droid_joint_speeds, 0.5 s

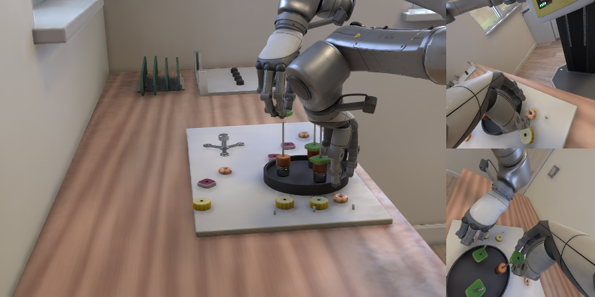R joints 99 59 -87 116 86 -46 32, 627 -47 163, 0 0 -100, 61 79 0, 28, tips 15 28 134, 25 72 135, 7 72 135, -11 45 65. L joints 87 55 -78 108 128 -62 -59, 543 72 66, 0 0 -100, 50 87 0, 36, tips 14 -25 134, 26 -77 135, 7 -77 135, -11 -43 71. Torso joints 624. Base. Camera 824 1085 473, -7 -94 -32, -100 8 -3

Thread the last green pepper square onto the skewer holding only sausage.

[-0.05, -0.01, -0.02, 0.02, -0.09, 0.03, 0.05, 0.89, 0.000, 0.017, -0.004, 0.000, -0.008, 0.000, -0.002, -0.006, -0.001, 0.000, 0.002, -0.006, 0.00, 0.00, 0.00, 0.00, 0.00, 0.00, 0.00, 0.66, 0.000, 0.000, 0.000, 0.000, 0.000, 0.000, 0.000, 0.000, 0.000, 0.000, 0.000, 0.000, 0.000, 0.000, 0.000, 0.000]
